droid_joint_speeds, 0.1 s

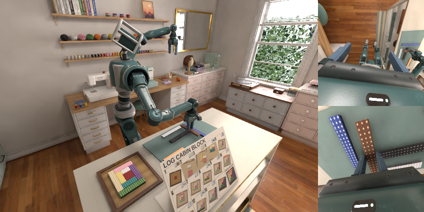R joints -1 58 -1 102 -121 95 86, 367 -450 917, 1 1 -100, -96 -26 -1, 29. L joints 141 6 -132 48 -33 104 -151, 513 117 1385, 0 0 -100, 0 -100 0, 110. Torso joints 498. Base. Camera -212 -1173 1555, 37 81 -45, 91 -41 0

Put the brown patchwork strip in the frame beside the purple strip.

[-1.45, -0.20, 1.38, 0.49, -0.04, 0.00, -0.29, 0.79, 0.01, 0.01, 0.00, 0.02, 0.00, -0.01, 0.01, 0.00, 0.003, 0.000, 0.000, 0.00]
